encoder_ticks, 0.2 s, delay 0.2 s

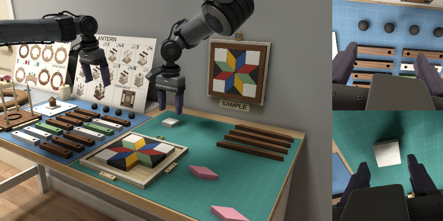R joints 32 23 -64 81 -72 -49 133, 375 -110 864, 0 0 -100, -11 -99 0, 62. L joints -22 7 -12 118 -4 -86 11, 326 186 940, 16 -2 -99, -11 -99 0, 94. Torso joints 788. Base. Camera -453 -603 1219, 80 49 -35, 52 -85 -1
2410,2312,1314,2965,1225,1486,3563,62,1797,2124,1913,3388,2000,1073,2178,94,788,0,0,2048

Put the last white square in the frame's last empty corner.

2402,2303,1294,2917,1300,1496,3497,62,1797,2124,1914,3388,2000,1073,2178,94,788,0,0,2048
